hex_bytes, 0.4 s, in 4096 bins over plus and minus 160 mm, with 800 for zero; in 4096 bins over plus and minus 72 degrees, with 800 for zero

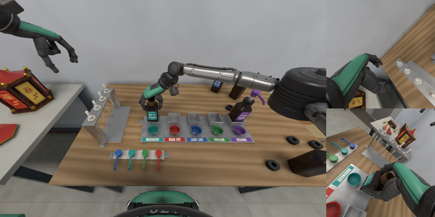R -53 394 370, -2 100 0, -100 -2 -2, 52, tips 15 13 124, 23 81 125, 7 81 126, -10 43 56, -22 41 51. L -366 184 397, -1 100 0, -21 0 -98, 67, tips 15 -6 125, 24 -87 125, 6 -88 125, -10 -40 66, -21 -39 60. Base. Head 0 41. Camera 517, 0 74 68, 100 0 0

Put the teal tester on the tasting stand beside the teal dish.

80880382D8008008009B77EB77282980B84A8118048488158008008008008008008008008008008008004EE800800800800800800800800800800800800800800800800800800800800
